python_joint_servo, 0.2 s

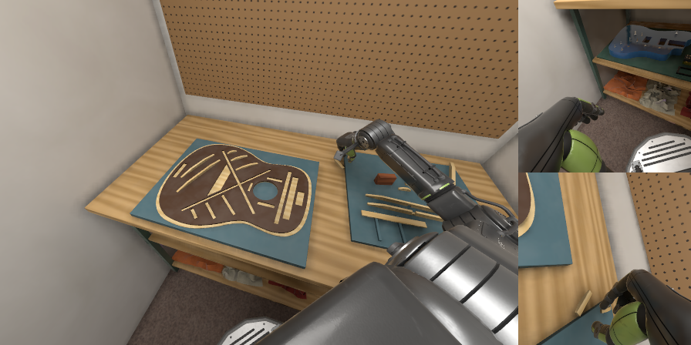R joints -8 63 17 98 39 -66 1, 422 -606 942, -6 -40 -91, 99 -13 -1, 9, tips 15 30 124, 16 64 125, 6 44 74, -10 40 66, -21 39 60. L joints -60 8 14 135 38 -47 1, 146 220 773, -8 -38 -92, -98 -13 14, 96, tips 15 12 123, 21 -106 124, 4 -106 125, -13 -107 122, -28 -104 102. Torso joints 462. Base. Head -29 46. Camera 91 -40 1434, 61 -33 -72, -48 -88 0
right.servo_j([-0.137, 1.097, 0.302, 1.703, 0.678, -1.152, 0.023])
right.gripper.move(0.009)
right.move_thumb(0.015, 0.030, 0.124)
right.move_index(0.016, 0.064, 0.125)
right.move_middle(0.006, 0.044, 0.074)
right.move_ring(-0.010, 0.040, 0.066)
right.move_little(-0.021, 0.039, 0.060)
left.servo_j([-1.049, 0.134, 0.249, 2.360, 0.659, -0.821, 0.020])
left.gripper.move(0.096)
left.move_thumb(0.015, 0.012, 0.123)
left.move_index(0.021, -0.106, 0.124)
left.move_middle(0.004, -0.106, 0.125)
left.move_ring(-0.013, -0.107, 0.122)
left.move_little(-0.028, -0.104, 0.102)
torso.move(0.462)
base.move(0.000, 0.000, 0.000)
head.move(-0.500, 0.798)

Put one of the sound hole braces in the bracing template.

right.servo_j([-0.115, 1.093, 0.287, 1.697, 0.661, -1.165, 0.052])
right.move_thumb(0.015, 0.029, 0.124)
right.move_index(0.015, 0.064, 0.125)
right.move_middle(0.006, 0.043, 0.074)
head.move(-0.498, 0.797)
